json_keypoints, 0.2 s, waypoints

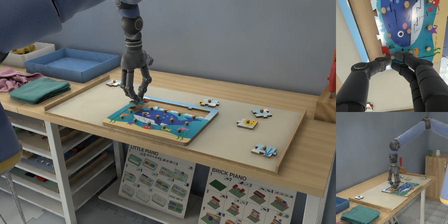R 694 -2 72, 0 -1 -100, -100 5 0, 1, tips 0 -13 176, 15 14 178, -15 8 177. Camera -133 -891 570, 67 60 -43, 65 -76 -4
{"arm": {"points": [694.8, -1.0, 192.3, 704.9, -2.4, 72.3, 683.5, -1.3, 72.4], "thumb": [0.0, -12.8, 176.3], "index": [15.2, 13.8, 178.2], "middle": [-15.2, 8.3, 176.9]}}

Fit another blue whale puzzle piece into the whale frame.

{"arm": {"points": [692.4, 3.0, 188.0, 702.8, 2.6, 68.1, 682.8, 3.0, 68.0], "thumb": [0.0, -10.2, 175.4], "index": [15.2, 9.9, 177.0], "middle": [-15.2, 8.1, 176.8]}}
